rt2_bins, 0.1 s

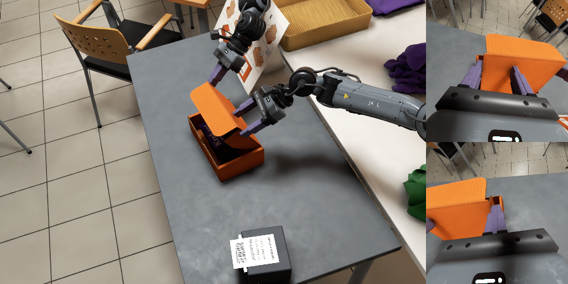R 455 -320 181, 76 1 -66, -4 -100 -6, 0. L 471 -123 184, 76 -31 -57, -29 -95 13, 61. Base. Camera 836 515 1052, -24 -57 -79, -85 51 -11

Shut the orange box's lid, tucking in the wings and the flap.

0 133 127 125 128 136 128 255 133 127 125 129 138 128 93 128 128 128
